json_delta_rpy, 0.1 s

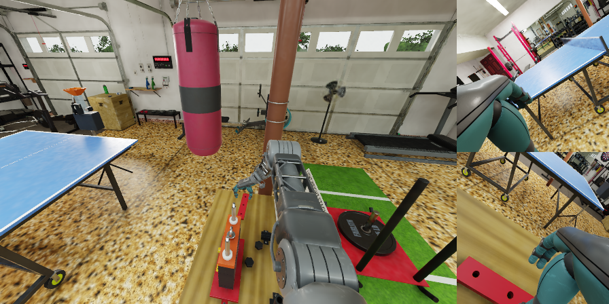R 143 -829 78, 0 0 -100, 98 -18 0, 62, tips 15 8 124, 24 85 125, 6 85 125, -10 40 66. L 499 341 367, 39 -1 -92, -92 0 -39, 96, tips 15 12 123, 21 -106 124, 4 -106 125, -13 -107 122. Base. Head -85 30. Camera 168 -90 803, 7 -86 -50, -100 -9 0

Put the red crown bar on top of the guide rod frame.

{"right": {"position": {"x": -0.5, "y": 0.5, "z": -5.9}}}
